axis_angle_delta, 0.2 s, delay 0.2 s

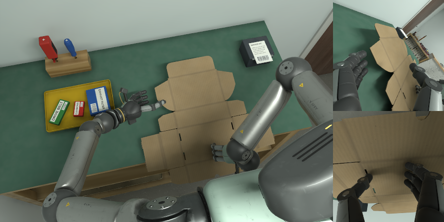R 341 -74 841, 46 1 -89, 0 100 1, 74, tips 0 -47 145, 23 46 147, 0 45 147, -23 45 147. L 579 182 934, 39 -85 -34, -62 -52 59, 99, tips 0 59 145, 23 -58 147, 0 -58 147, -23 -58 147. Base. Camera 48 245 2004, 40 -9 -91, -22 -98 0

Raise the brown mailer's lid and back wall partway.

right position: 0.0 0.0 -0.4; rotation: -0.99 -0.13 0.07 0.2; gripper: 7.5; thumb: 0.0 0.0 0.0; index: 0.0 0.0 0.0; middle: 0.0 0.0 0.0; ring: 0.0 0.0 0.0
left position: 0.0 0.0 0.0; rotation: 0.30 -0.93 -0.19 0.2; gripper: 10.0; index: 0.0 0.0 0.0; middle: 0.0 0.0 0.0; ring: 0.0 0.0 0.0
base: 0.0 0.0 0.0
